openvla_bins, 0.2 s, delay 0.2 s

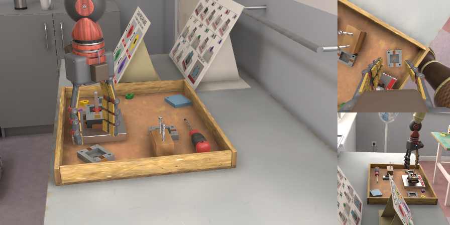R -165 40 969, -1 92 40, -75 26 -61, 70. Base. Camera 494, 0 -92 -40

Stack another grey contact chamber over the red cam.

128 128 128 128 128 128 135 128 128 128
